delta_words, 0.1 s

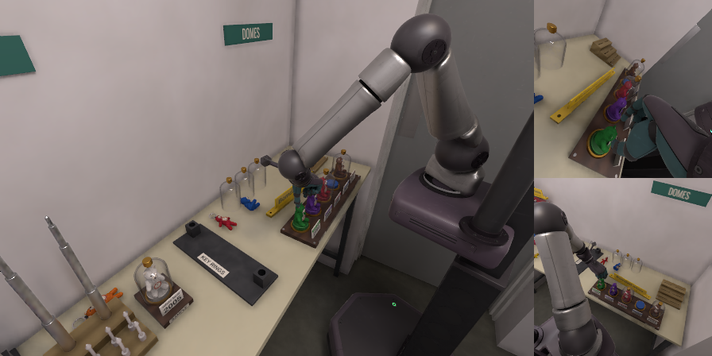R 114 516 681, 1 100 8, 54 -7 84, 24, tips 15 19 125, 15 74 125, 7 43 75, -10 40 66, -21 39 59. Base. Camera 1499, 0 54 84, 100 0 0

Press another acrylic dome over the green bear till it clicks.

R left 1 up 1 tipaway 0 open 1t500500500i500500500m500500500r500500499l501500500
